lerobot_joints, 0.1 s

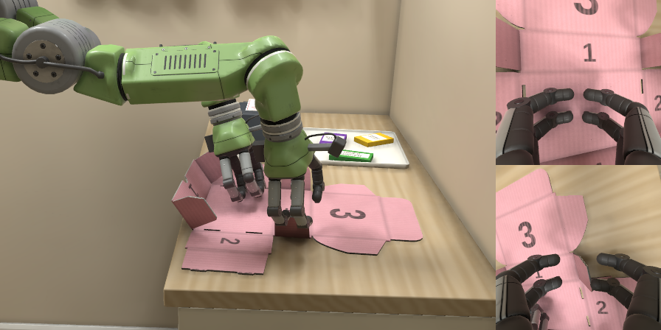R joints 0 19 53 23 41 -98 134, 670 -151 53, 24 19 -95, -23 -94 -24, 48, tips 18 -32 131, 18 32 130, -18 24 125, -18 -32 131. L joints -19 -8 61 44 32 -89 131, 579 2 11, 33 -21 -92, -10 -98 18, 12, tips 18 14 131, 18 -14 130, -18 -15 131, -18 14 130. Torso joints 711. Base. Camera 643 -1129 481, -6 94 -34, 100 7 3
{"right_j1.pos": 0.0, "right_j2.pos": 18.8, "right_j3.pos": 53.5, "right_j4.pos": 22.7, "right_j5.pos": 40.6, "right_j6.pos": -97.6, "right_j7.pos": 134.3, "right_grip.pos": 38, "right_thumb_x.pos": 18.4, "right_thumb_y.pos": -31.6, "right_thumb_z.pos": 130.8, "right_index_x.pos": 18.4, "right_index_y.pos": 32.4, "right_index_z.pos": 130.4, "right_middle_x.pos": -18.4, "right_middle_y.pos": 24.1, "right_middle_z.pos": 124.8, "right_ring_x.pos": -18.4, "right_ring_y.pos": -32.1, "right_ring_z.pos": 130.7, "left_j1.pos": -18.8, "left_j2.pos": -7.6, "left_j3.pos": 61.0, "left_j4.pos": 43.7, "left_j5.pos": 31.8, "left_j6.pos": -89.3, "left_j7.pos": 130.8, "left_grip.pos": 9, "left_thumb_x.pos": 18.4, "left_thumb_y.pos": 13.8, "left_thumb_z.pos": 131.0, "left_index_x.pos": 18.4, "left_index_y.pos": -13.8, "left_index_z.pos": 130.4, "left_middle_x.pos": -18.4, "left_middle_y.pos": -14.7, "left_middle_z.pos": 130.6, "left_ring_x.pos": -18.4, "left_ring_y.pos": 13.5, "left_ring_z.pos": 130.5, "t1.pos": 711.1, "forward.pos": 0.0, "left.pos": 0.0, "turn_left.pos": 0.0}

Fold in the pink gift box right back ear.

{"right_j1.pos": -0.2, "right_j2.pos": 19.1, "right_j3.pos": 52.4, "right_j4.pos": 22.6, "right_j5.pos": 40.5, "right_j6.pos": -96.3, "right_j7.pos": 134.3, "right_grip.pos": 38, "right_thumb_x.pos": 18.4, "right_thumb_y.pos": -31.8, "right_thumb_z.pos": 130.8, "right_index_x.pos": 18.4, "right_index_y.pos": 32.7, "right_index_z.pos": 130.8, "right_middle_x.pos": -18.4, "right_middle_y.pos": 21.8, "right_middle_z.pos": 128.9, "right_ring_x.pos": -18.4, "right_ring_y.pos": -32.3, "right_ring_z.pos": 130.8, "left_j1.pos": -18.5, "left_j2.pos": -7.5, "left_j3.pos": 59.4, "left_j4.pos": 43.5, "left_j5.pos": 31.5, "left_j6.pos": -87.1, "left_j7.pos": 129.5, "left_grip.pos": 9, "left_thumb_x.pos": 18.4, "left_thumb_y.pos": 14.2, "left_thumb_z.pos": 130.9, "left_index_x.pos": 18.4, "left_index_y.pos": -13.9, "left_index_z.pos": 130.8, "left_middle_x.pos": -18.4, "left_middle_y.pos": -29.7, "left_middle_z.pos": 140.6, "left_ring_x.pos": -18.4, "left_ring_y.pos": 14.1, "left_ring_z.pos": 130.6, "t1.pos": 710.0, "forward.pos": 0.0, "left.pos": 0.0, "turn_left.pos": 0.0}
